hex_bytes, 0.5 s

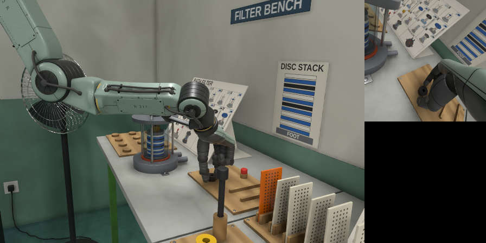R 91 330 751, -1 100 0, 64 0 76, 21, tips 20 28 149, 20 84 150, 8 52 90, -14 48 80. Base. Camera 353, 0 23 97, 100 -1 0

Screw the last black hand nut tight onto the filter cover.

7FA7FD816800800800FFF8078CB7D581A7307D68017FF7C98008007C9800800800
